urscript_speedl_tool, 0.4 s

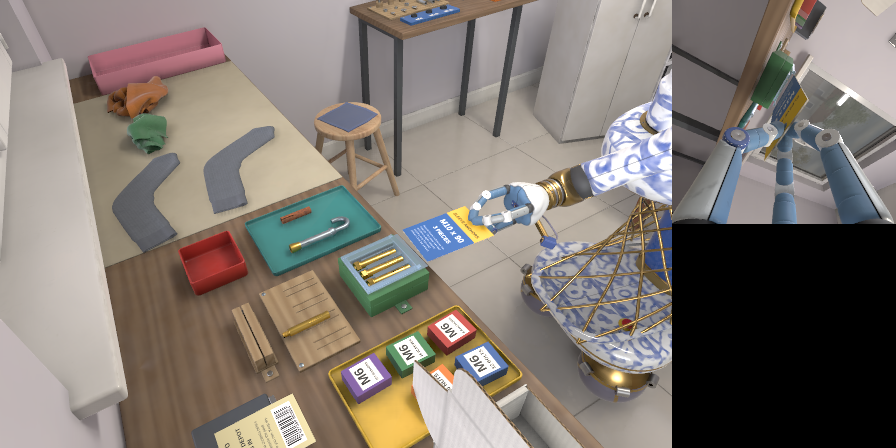R 222 609 669, -93 1 -37, -1 -100 -1, 0, tips 0 -7 145, 5 4 145, -5 4 146. Base. Camera 675, -6 66 75, 100 8 0

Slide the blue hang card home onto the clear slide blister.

speedl(in_tool([0.004, -0.007, 0.041, -0.01, 0.00, 0.01]), a=5)
rq_move(182)
set_thumb([0.000, 0.000, 0.000])
set_index([0.000, 0.000, 0.000])
set_middle([0.000, 0.000, 0.000])
set_base([0.000, 0.000, 0.000])
